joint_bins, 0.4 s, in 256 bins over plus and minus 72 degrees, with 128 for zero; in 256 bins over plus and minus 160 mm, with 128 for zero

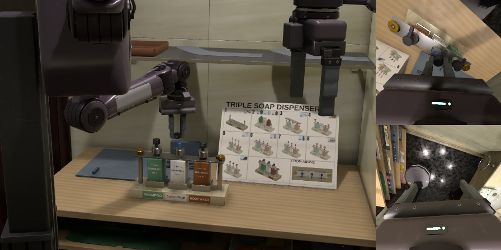R joints 0 135 -5 104 -72 42 109, 389 -470 538, 0 0 -100, 0 -100 0, 110. L joints -12 -7 36 119 5 -105 54, 304 414 216, 0 0 -100, -100 -10 0, 23. Torso joints 927. Base. Camera 80 -1221 721, 15 95 -28, 99 -15 1

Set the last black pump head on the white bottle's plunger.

128 128 128 128 128 128 128 255 129 127 127 123 128 132 128 42 128 128 128 128
